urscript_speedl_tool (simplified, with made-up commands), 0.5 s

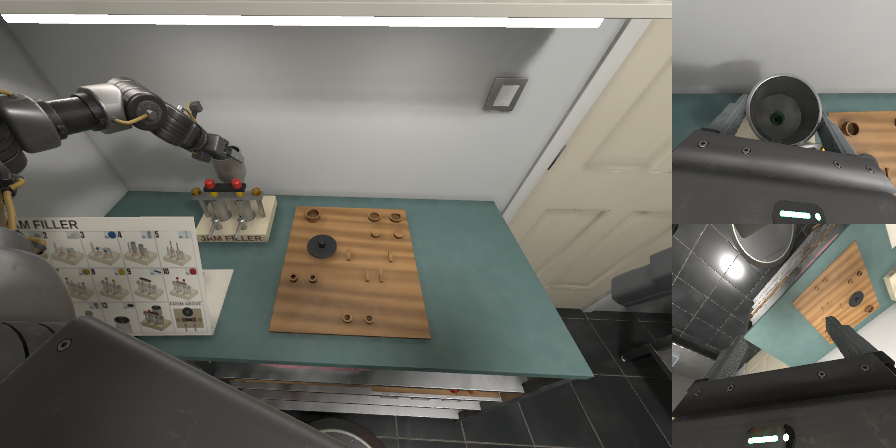R 249 162 55, -10 98 16, -83 -18 54, 110. L -336 422 687, 17 77 62, 96 0 -27, 90. Base. Head 21 46. Camera 649, 0 72 69, 100 0 0

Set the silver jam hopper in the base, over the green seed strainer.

right: speedl(in_tool([0.000, 0.000, 0.000, 0.00, 0.00, 0.00]), a=5)
right: rq_move(0)
left: speedl(in_tool([-0.047, -0.001, 0.056, 0.00, 0.00, 0.00]), a=5)
left: rq_move(70)
set_base([0.000, 0.000, 0.000])
set_head([0.00, 0.00])
